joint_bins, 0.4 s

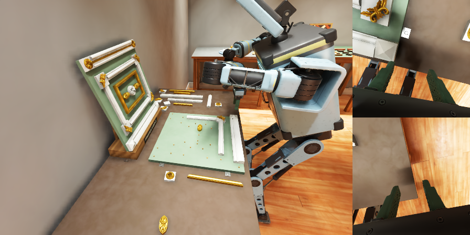R joints 86 102 -74 132 85 -76 30, 299 -452 98, 1 0 -100, 3 -100 0, 44. L joints 119 -5 -105 121 -94 75 -50, 240 -66 82, 0 0 -100, 7 -100 0, 63. Torso joints 421. Base. Camera 371 945 623, 21 -81 -54, -97 -23 -5

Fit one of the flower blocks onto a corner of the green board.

128 128 128 129 128 128 129 103 128 128 128 129 128 128 129 147 128 168 77 130
